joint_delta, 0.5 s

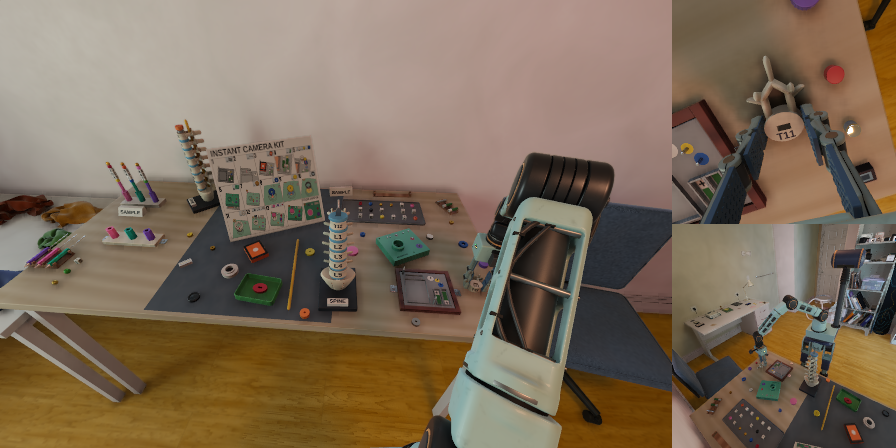R joints 31 54 -4 78 4 48 -21, 526 -324 27, 0 0 -100, -25 -97 0, 41. Torso joints 441. Base. Camera 6 133 702, 77 -2 -63, -2 -100 0

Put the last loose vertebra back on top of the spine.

R499488499502499510501493
